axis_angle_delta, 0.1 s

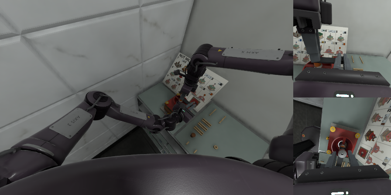R 499 -255 219, 0 0 -100, 81 -59 0, 37. L 435 -299 207, 56 -81 -17, -82 -57 0, 7. Base. Camera 129 -6 741, 57 -2 -82, -4 -100 0

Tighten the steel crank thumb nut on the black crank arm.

right position: 0.0 0.0 0.1; rotation: 0.00 0.00 1.00 28.7
left position: 0.0 0.0 0.0; rotation: -0.90 -0.36 -0.23 0.1; gripper: 0.0
base: 0.0 0.0 0.0
